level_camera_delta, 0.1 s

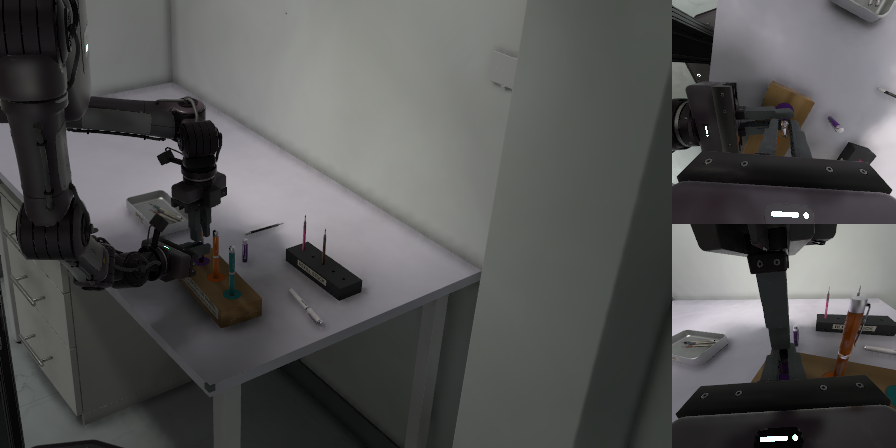R -223 923 1538, 56 21 80, 82 0 -57, 9. L -225 887 1537, 0 100 0, 60 0 80, 16. Base. Camera 998, 3 48 87, 100 -6 0

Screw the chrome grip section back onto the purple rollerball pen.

R499500500500500500491 L500499500500446500500 B500500500
